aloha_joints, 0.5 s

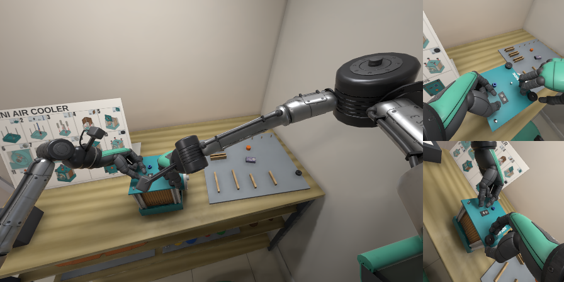R joints 97 29 -115 117 44 -55 80, 412 25 167, 1 0 -100, 88 47 1, 35, tips 15 21 124, 24 70 125, 7 72 125, -10 41 60, -22 40 55. L joints 23 31 -17 100 64 -80 25, 460 122 166, -36 -53 -77, -93 26 25, 6, tips 15 -32 125, 16 -61 124, 6 -44 74, -10 -40 66, -22 -39 59. Torso joints 366. Base. Head -14 41. Camera 88 -20 611, 72 -18 -67, -23 -97 0
[0.394, 0.542, -0.303, 1.750, 1.113, -1.390, 0.437, 0.06, 0.015, -0.032, 0.125, 0.016, -0.061, 0.124, 0.006, -0.044, 0.074, -0.010, -0.040, 0.066, -0.022, -0.039, 0.059, 1.694, 0.503, -2.001, 2.035, 0.770, -0.962, 1.391, 0.37, 0.015, 0.021, 0.124, 0.024, 0.070, 0.125, 0.007, 0.072, 0.125, -0.010, 0.041, 0.060, -0.022, 0.040, 0.055, 0.366, 0.000, 0.000, 0.000, -0.237, 0.719]

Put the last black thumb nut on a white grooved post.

[0.391, 0.535, -0.322, 1.718, 1.097, -1.390, 0.428, 0.23, 0.015, -0.032, 0.124, 0.009, -0.092, 0.126, 0.006, -0.044, 0.074, -0.010, -0.040, 0.066, -0.021, -0.039, 0.059, 1.718, 0.501, -1.977, 2.034, 0.841, -0.978, 1.362, 0.34, 0.015, 0.022, 0.124, 0.024, 0.071, 0.125, 0.006, 0.071, 0.126, -0.010, 0.040, 0.066, -0.021, 0.040, 0.058, 0.366, 0.000, 0.000, 0.000, -0.235, 0.719]
